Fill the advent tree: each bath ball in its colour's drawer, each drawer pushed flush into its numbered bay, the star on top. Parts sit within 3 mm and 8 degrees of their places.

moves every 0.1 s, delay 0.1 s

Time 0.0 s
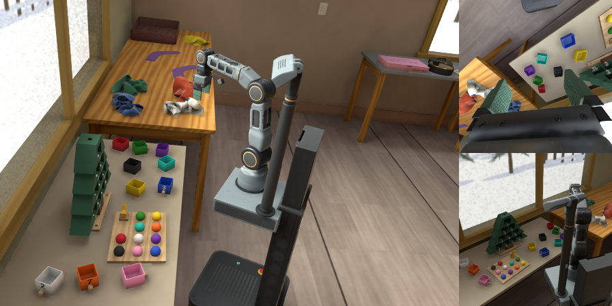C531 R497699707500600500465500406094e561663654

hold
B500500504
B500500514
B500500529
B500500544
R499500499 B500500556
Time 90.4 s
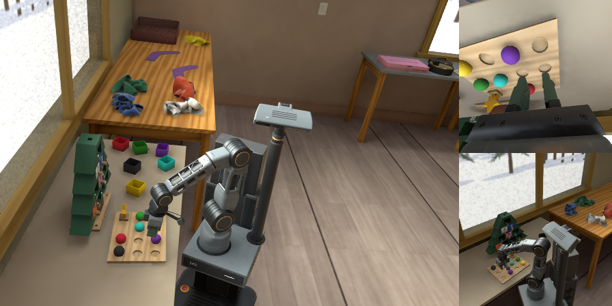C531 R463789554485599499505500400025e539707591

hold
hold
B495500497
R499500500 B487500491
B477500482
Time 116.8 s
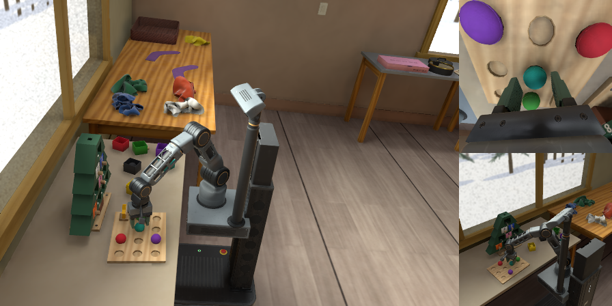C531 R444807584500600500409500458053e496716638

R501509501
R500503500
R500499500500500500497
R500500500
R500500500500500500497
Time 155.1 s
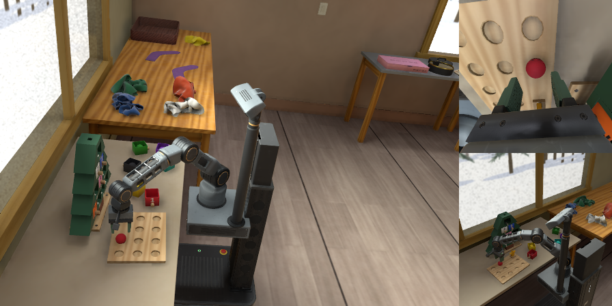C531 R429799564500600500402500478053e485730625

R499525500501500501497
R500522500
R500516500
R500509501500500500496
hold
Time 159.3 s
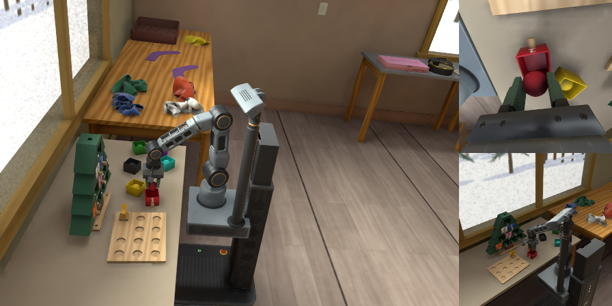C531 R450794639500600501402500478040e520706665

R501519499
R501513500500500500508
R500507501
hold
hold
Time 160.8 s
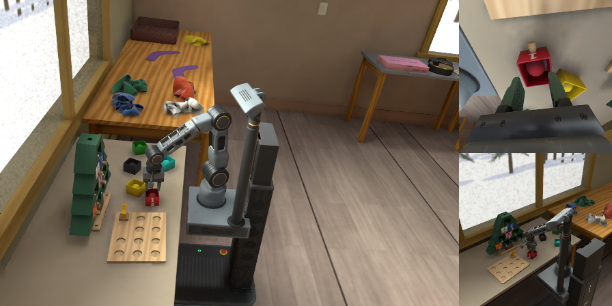C531 R451793635498600510402500478045e519706664

R506499468507500501500
R504500477505500501497
R502501488502500500500
R501500495500500500497
hold
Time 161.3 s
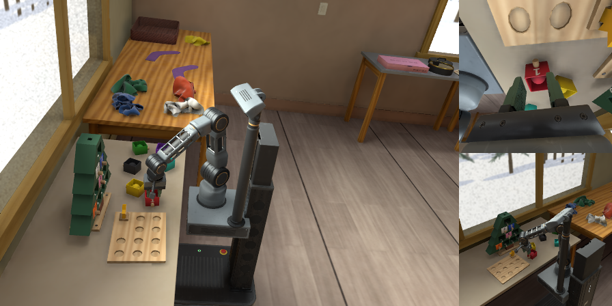C531 R454792621495598520403499477039e515707659

R500500500500500500497
hold
R500500500500500500497
hold
R500500500500500500497
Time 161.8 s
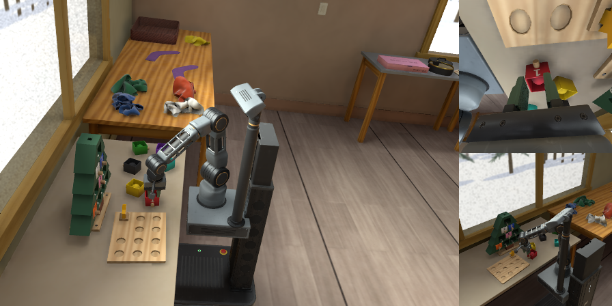C531 R454792621495598520403500478030e515707659

hold
hold
R500510502
R499521504
R498534506
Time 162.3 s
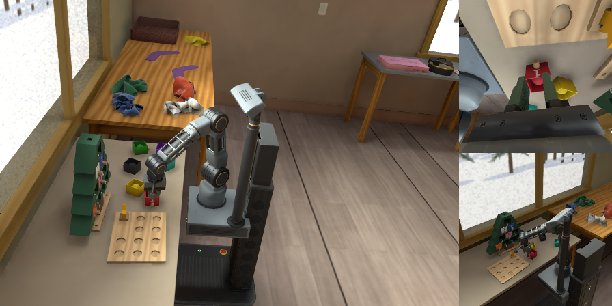C531 R454793621495598520403499478027e514707659

R498540507499501499500
R499537507
R499529505
R500521504
R500516503
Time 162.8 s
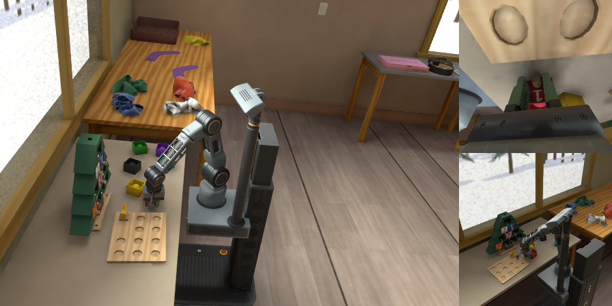C531 R453811624496598520402500478027e507709654

R500508502
hold
hold
R500500500500500500473
hold
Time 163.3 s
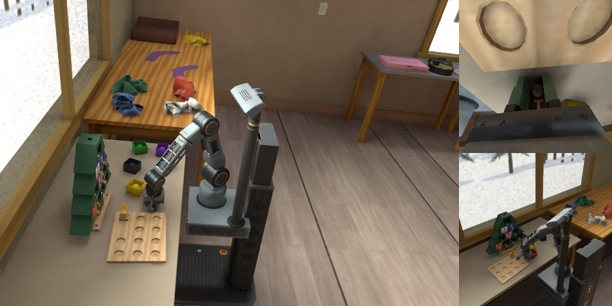C531 R453815625496598520402500478027e505709652

hold
hold
hold
hold
hold
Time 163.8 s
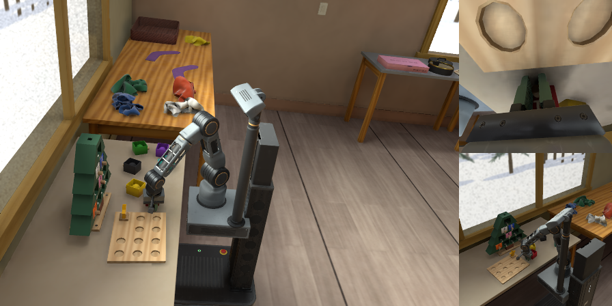C531 R453815625496598520402500478015e505709652

hold
R499490500501496500500
R499479500501491501500
R499467499502485501500
R497460499502482501500
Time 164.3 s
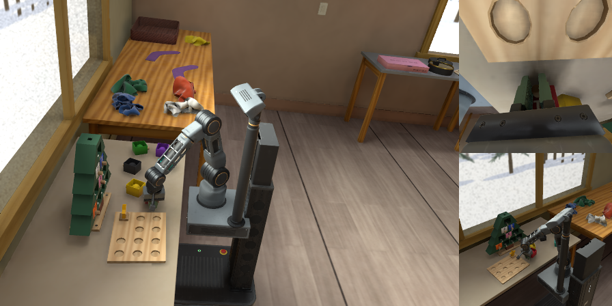C531 R453809625493598520405500470014e507708654

R494457497502481501500
R493457497502480501500
R490458495503480501500
R488459493503480501500
R485460491502480501500
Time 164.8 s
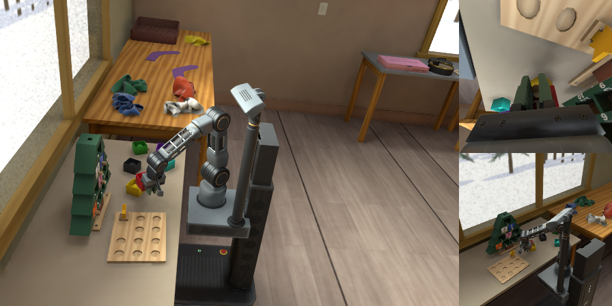C531 R449787623484597520421500439014e517706661

R483461491502480501500
R482461491501481502500
R481461490501481502500
R481461490501481502500
R480461489502480502500
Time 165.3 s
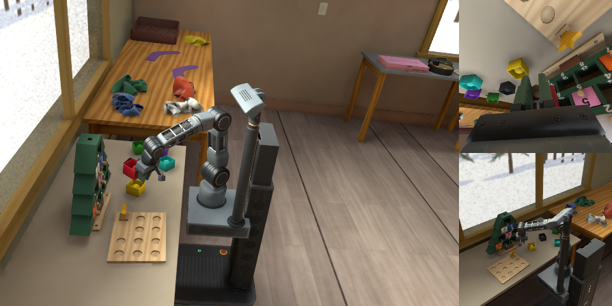C531 R440767618476596515447500415014e518706662

R481462489501480503500
R480463490501480503500
R478464490501481503500
R477466490501482502500
R479474493500485502500
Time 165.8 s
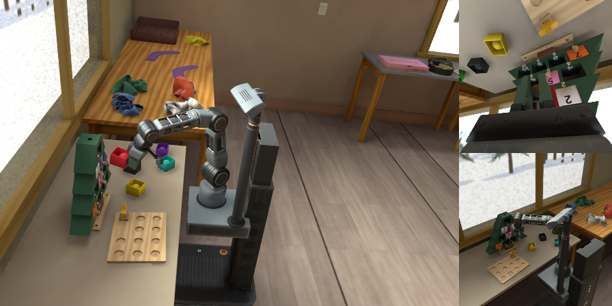C531 R430747612468594507480500402014e514707659

R483484496500489501500
R489493498500494501500
R495497499
hold
R500499500
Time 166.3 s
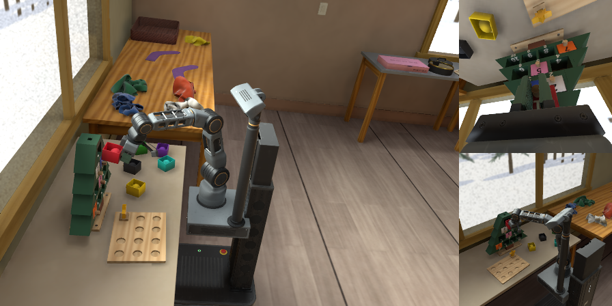C531 R424741610466594502494500400014e509708656

hold
hold
R500500500
hold
hold
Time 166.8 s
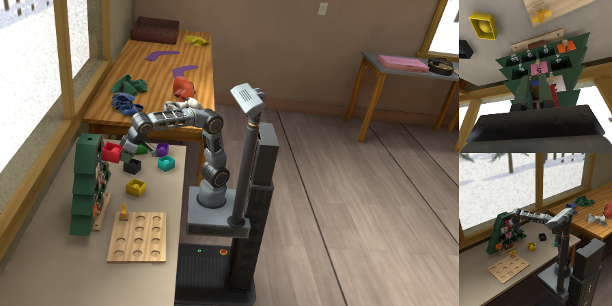C531 R424741610466594502493500400014e509708656

R496501501
R492501501500501500500
R491501501
R493500500500501500500
R495501498
R495503497
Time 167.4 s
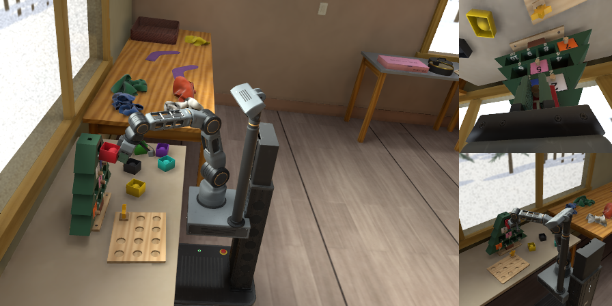C531 R421741610466594503492500400014e507708655

R495502497
R495500500
R493498501500498498500
R493497503500496496500
R495497502
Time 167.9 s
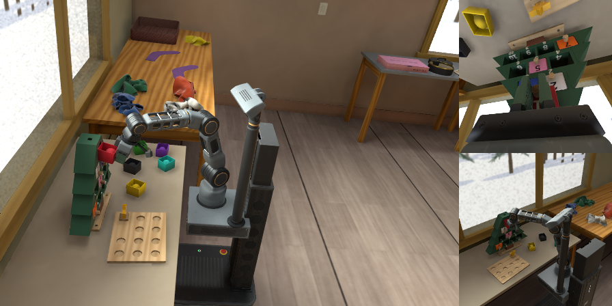C531 R418741609467594503493500400014e504709654

hold
hold
hold
R491497504499495497500
R481494507499491495511
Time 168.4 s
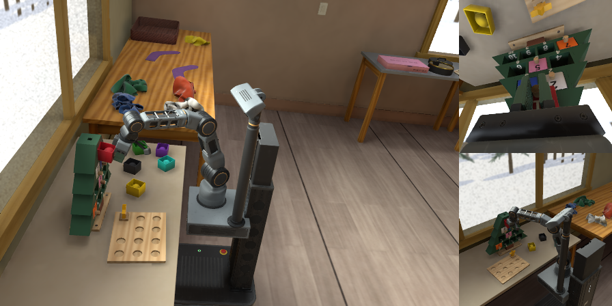C531 R417741610470595502495501400014e502710653

R475494506500492501500
R476494502501496510500
R476492500500498516500
R477493500500499516500
R482496500500500511500
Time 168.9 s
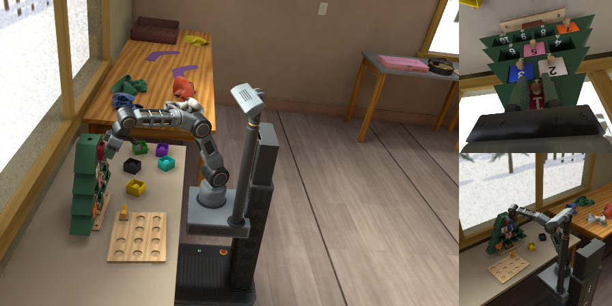C531 R405737611459591498505500400025e497712651

R490499499
R494500500
R496500501
hold
hold
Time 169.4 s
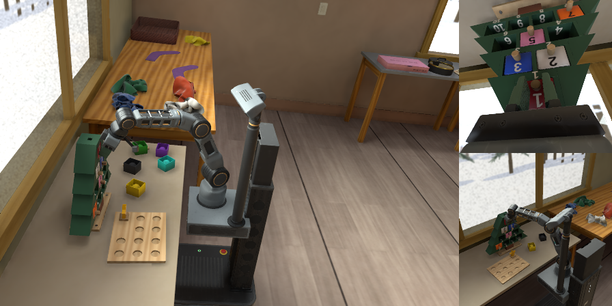C531 R401736611454589498505501400025e496712651

R497501500
R501498500
R509490500500498500500
R520486506500495499500
R530486516500492498500
R533497527500491497500
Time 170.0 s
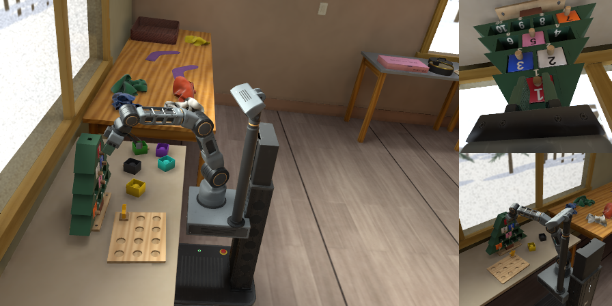C531 R406733613454589496510501400025e499711653

R529510536500491496500
R525519541500491496500
R523522543501492497500
R524523543501492497500
R524523543501492497500
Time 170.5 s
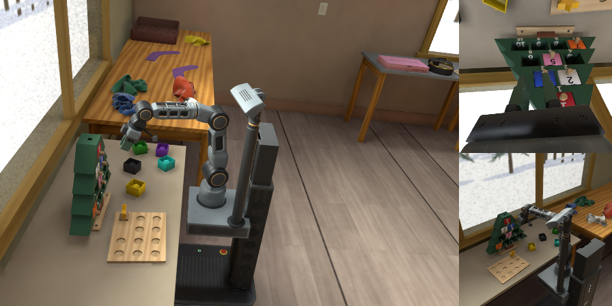C531 R419739633460591490526500403025e517706664

R523523544501492497500
R524523544501492497500
R524523543501492497500
R523523542502492497500
R523523543502492497500
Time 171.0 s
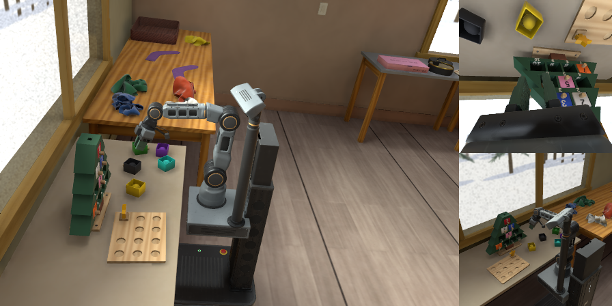C531 R431752655466593485540500408025e531706667

R523523543502492497500
R524523544502492497500
R524523544502492497500
R523523544502492497500
R523523543502492497500
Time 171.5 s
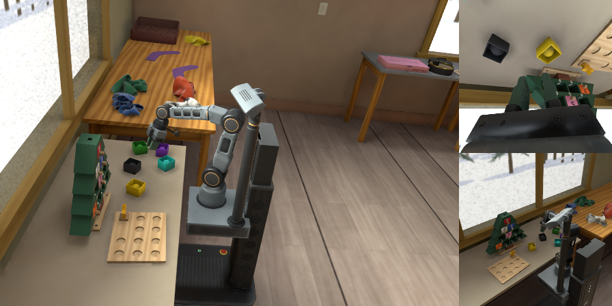C531 R442764678473595483553500415025e536707663

R523523544502492497500
R524523544502492497500
R524523544502492497500
R523524544503491497500
R523524544503491498500
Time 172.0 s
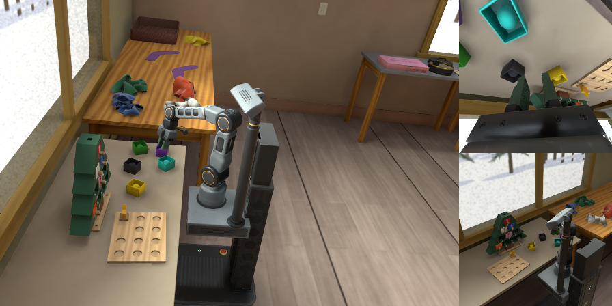C531 R454776701479596482564500424025e531706661

R523524544503492498500
R523523544503492497500
R523522544503492497500
R520520540502493498500
R515516530502494498500
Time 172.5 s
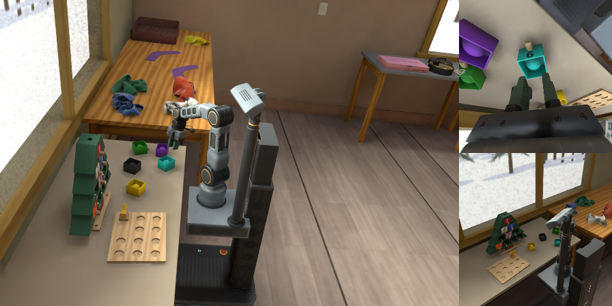C531 R465788723485597483575500434025e521706669

R509510519
R504505510501498499500
R502502504
hold
hold
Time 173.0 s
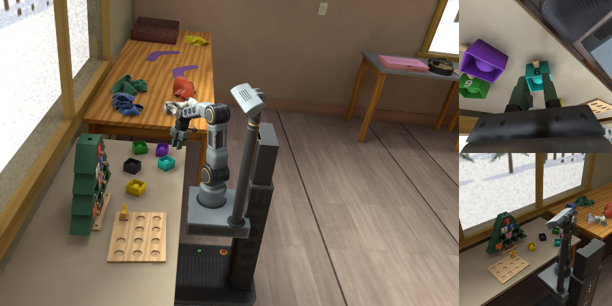C531 R469792731487598483578500438025e517707675

hold
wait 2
R499510499
R498522498
R496534496
R496541495501499500500
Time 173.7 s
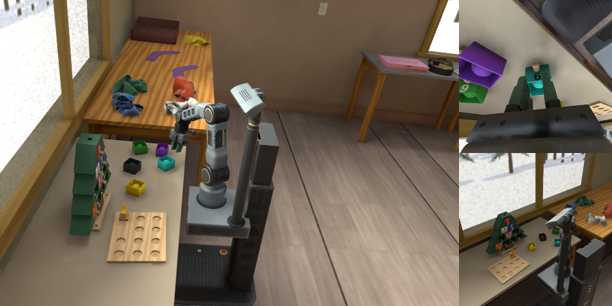C531 R468797730487598484578500438025e516707677

R497538495
R497530496
R498521497
R499515498
R499508499
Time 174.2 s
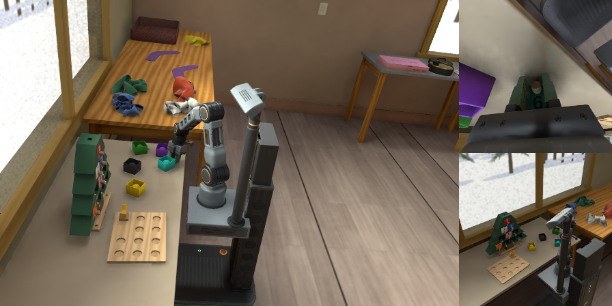C531 R466814728487598484579500438025e510709684

hold
hold
R500499500500500500474
R500500500
hold
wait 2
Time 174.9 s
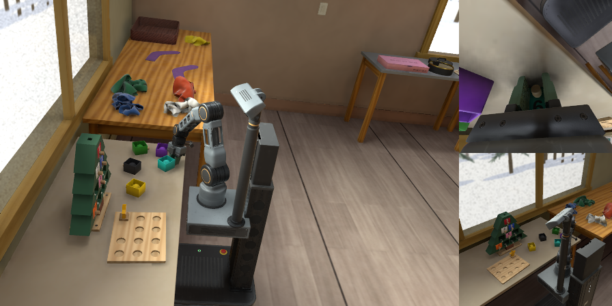C531 R466815728487598484579500438023e509709685

hold
hold
hold
R500488500500502500500
R499475499499504500500
R496463491499507501500
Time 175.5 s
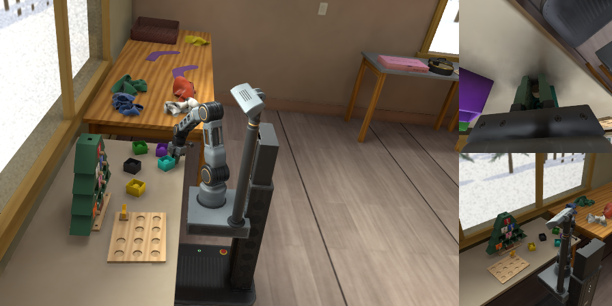C531 R466814728487598484578500437014e510709684

R491459481498510501500
R486468466498511502500
R482483456498510502500
R480494450498510502500
R479499449498509501500
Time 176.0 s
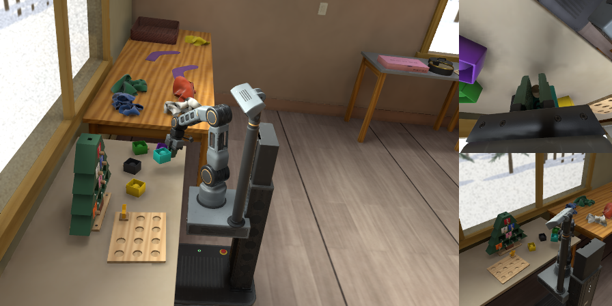C531 R461798715482597485567501426014e520706670

R479500449498509502500
R480500449498509502500
R480500449499509502500
R479500448499509502500
R479501448498509502500
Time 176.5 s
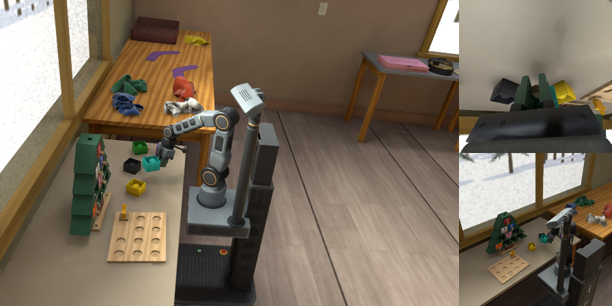C531 R452797688478597486553500415014e528706664

R479500448498508502500
R479501449498508502500
R479500449499509502500
R479500449499509502500
R478500448499509502500
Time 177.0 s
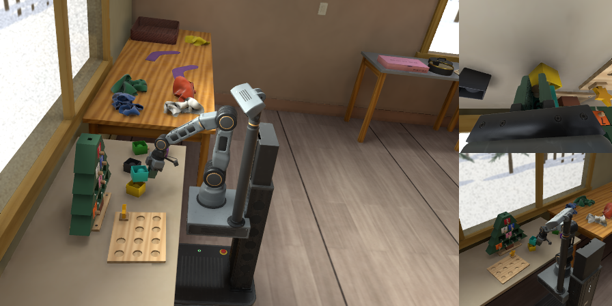C531 R442797662473596489539500408014e528706666

R477501449498508502500
R476501449498508502500
R474501450499509502500
R474501454499509502500
R477501466499506502500
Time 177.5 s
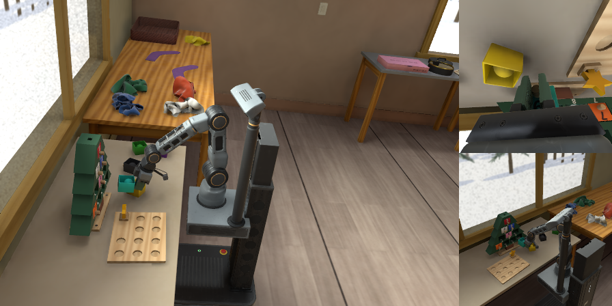C531 R431797635469595493524500403014e515706663

R481500479500504502500
R488500489500502501500
R494500495
R498500499
hold
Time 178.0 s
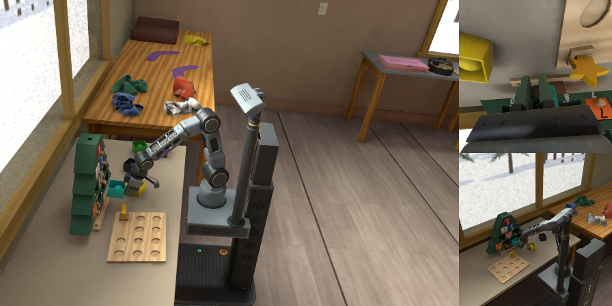C531 R424797624467594494517500401014e506708658

hold
hold
hold
R495501499
R490501499501500501500
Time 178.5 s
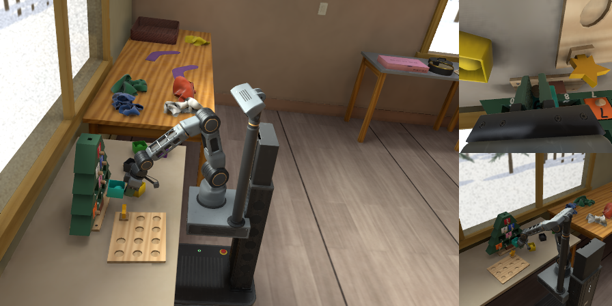C531 R424797624467594494517500401014e506708658

R489501499
R492500500
R495501502
R495503504
R495502503
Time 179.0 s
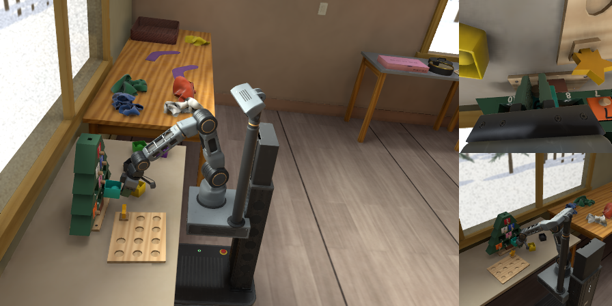C531 R419798624466594495517501401014e503709657

R494500501
R494498499500502497500
R494497497500504496500
R496498497500503497500
hold
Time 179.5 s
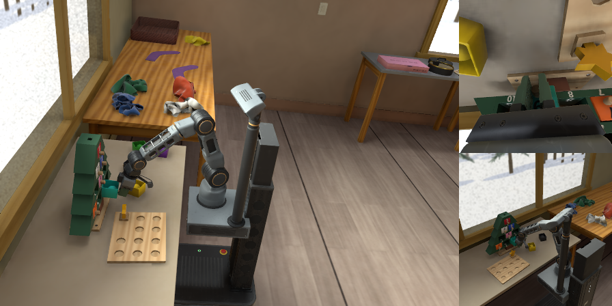C531 R416797624468595496515501401014e500710656

R500500500500500499500
hold
hold
R491497496500505497500
R481495493500509495511
R475494493499508501500
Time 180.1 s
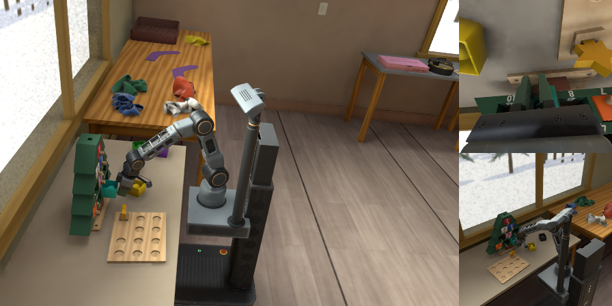C531 R415797623470595497512501401014e498711655

R476493497499504510500
R475492499499501516500
R476493500500500516500
R483497500500500510500
R489499500500500505500
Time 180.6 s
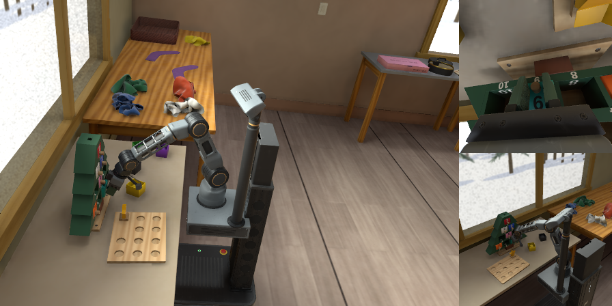C531 R403794621457590498504500400025e494713653

R494499500
R496500500
R496500500
hold
hold
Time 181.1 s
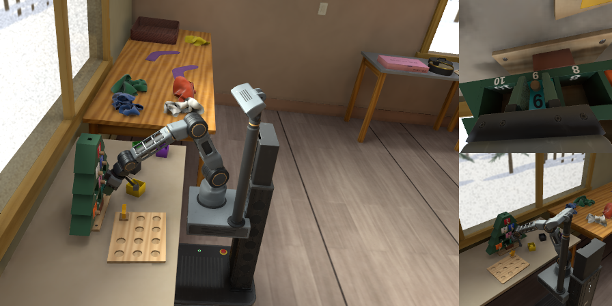C531 R400793621453588498504500400025e493713652

R508498500500499500500
R518496501500497500500
R524495503500492499500
R520496506500487499500
R513498508500483498500
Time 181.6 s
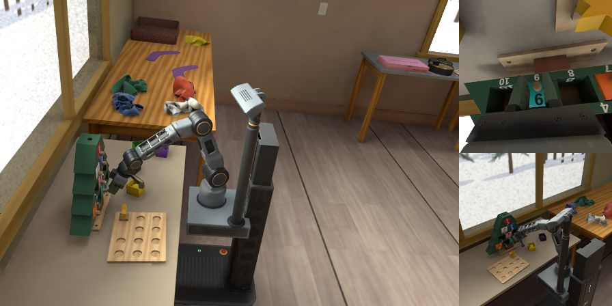C531 R407792622454589495512500401025e498711655

R508499508500481498500
R505500508501481498500
R504501508501481498500
R504500508501481497500
R504500509502481497500
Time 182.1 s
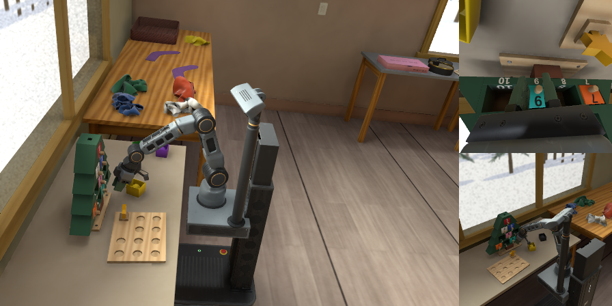C531 R410792626461590481544500410025e501709659

R504500509502480498500
R504501509502480498500
R504501509501481498500
R504500508502481498500
R503500509502480499500
